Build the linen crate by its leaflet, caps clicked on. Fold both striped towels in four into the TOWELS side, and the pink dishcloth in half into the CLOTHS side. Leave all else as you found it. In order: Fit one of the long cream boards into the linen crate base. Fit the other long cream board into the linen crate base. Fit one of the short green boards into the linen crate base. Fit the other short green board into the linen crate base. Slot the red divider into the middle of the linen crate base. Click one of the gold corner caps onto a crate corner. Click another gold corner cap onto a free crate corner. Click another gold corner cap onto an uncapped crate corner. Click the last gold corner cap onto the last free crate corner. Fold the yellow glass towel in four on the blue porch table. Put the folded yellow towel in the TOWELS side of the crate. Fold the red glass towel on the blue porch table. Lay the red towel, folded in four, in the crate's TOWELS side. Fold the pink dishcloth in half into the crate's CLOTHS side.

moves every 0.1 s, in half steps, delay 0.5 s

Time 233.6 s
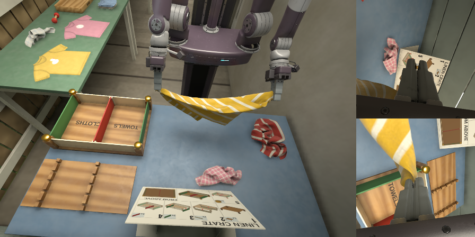C556 R485628373498589454496454411003e497520438 L610629366502564423502423436005e602526431

R499540472 L499538469500498500500
R498538467 L499536466
R499536469 L498536470497500500500
R499534472497500500500 L499534472496500498500
R499532472 L498532470496500498500
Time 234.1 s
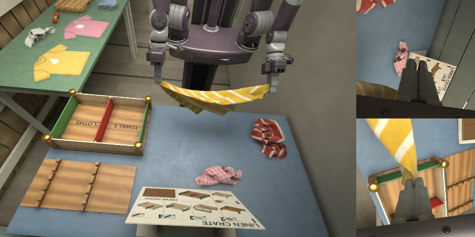C556 R484632382498594465496465406003e495519433 L610633375506568427506427432005e602527430

R499530469 L496532469
R499532466497500500500 L498532467497500500500
R498532464 L498532467497500500500
R498532467497500500500 L496532469497500500500
R499532469496500501500 L496532469497500500500
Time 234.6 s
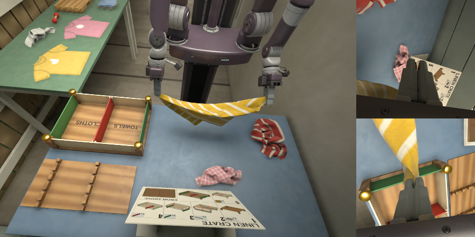C556 R484643373499594466496466406003e493529423 L610643365507567426506426433005e603537415

R498530467 L496532469497500500500
R498530467 L496532469497500500500
R499532469497500500500 L496532469497500500500
R498532467 L496532469496500498500
R498530467496500501500 L496530469
